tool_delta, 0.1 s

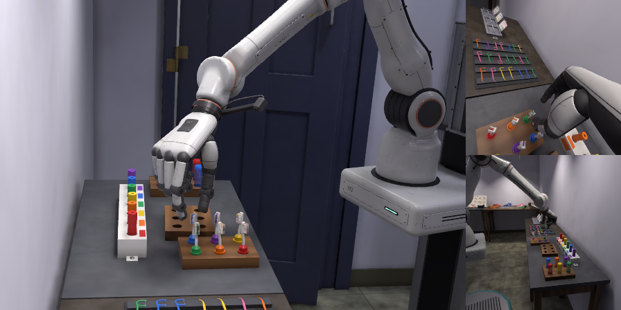R -54 463 1204, 8 99 -12, -60 -5 -80, 25, tips 21 34 176, 21 99 178, 9 62 105, -14 57 93, -30 56 84. Base. Camera 588, 2 28 96, 100 -6 0

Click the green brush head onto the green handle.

R508499505499503498499t500500500i500499500m500500501r500500500l501499500 B500500500
